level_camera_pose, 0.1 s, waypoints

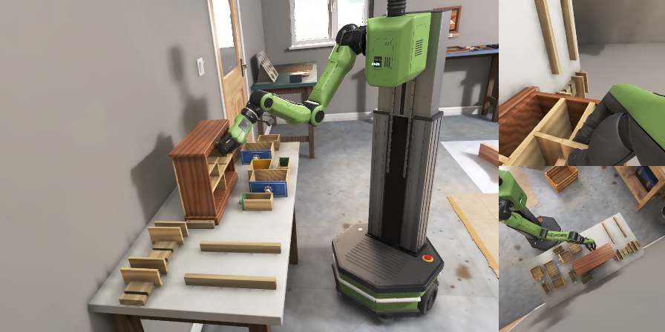R -139 440 1091, -75 64 17, -13 10 -99, 3, tips 16 35 125, 20 53 126, 5 53 125, -13 51 123. Base. Camera 663, -5 42 91, 99 11 0
R465610523425564517487510401003t500500500i500500500m500500500r500500500 B500500500

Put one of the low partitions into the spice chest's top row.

R465610523425564516488510401007t500498499i500504501m500503500r500503500 B499500500
